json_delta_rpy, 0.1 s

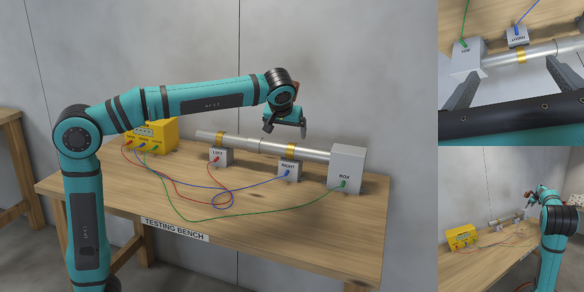R 399 -569 275, 54 -14 -83, 25 97 0, 103. Camera -767 -556 761, 89 16 -42, 17 -99 -1

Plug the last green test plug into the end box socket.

{"arm": {"position": {"x": -2.8, "y": 10.7, "z": 8.4}, "rotation": {"roll": 0.1, "pitch": 0.5, "yaw": 0.0}, "grip": 0.98}}
